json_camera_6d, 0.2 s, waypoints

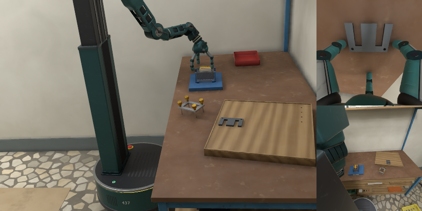R 268 -251 2279, 10 90 42, -92 -8 38, 124, tips 0 -70 153, 61 35 152, -61 35 152. Base. Camera 774, -10 -90 -42
{"arm": {"position": [0.268, -0.251, 2.279], "rotation": [-0.374, 0.427, -0.823, -0.922, -0.076, 0.380], "gripper": 0.124, "thumb": [0.000, -0.070, 0.153], "index": [0.061, 0.035, 0.152], "middle": [-0.061, 0.035, 0.152]}, "base": [0.000, 0.000, 0.000]}

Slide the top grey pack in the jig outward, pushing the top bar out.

{"arm": {"position": [0.266, -0.265, 2.258], "rotation": [-0.427, 0.422, -0.800, -0.899, -0.100, 0.427], "gripper": 0.117, "thumb": [0.000, -0.066, 0.153], "index": [0.055, 0.032, 0.153], "middle": [-0.055, 0.032, 0.153]}, "base": [0.000, 0.000, 0.000]}
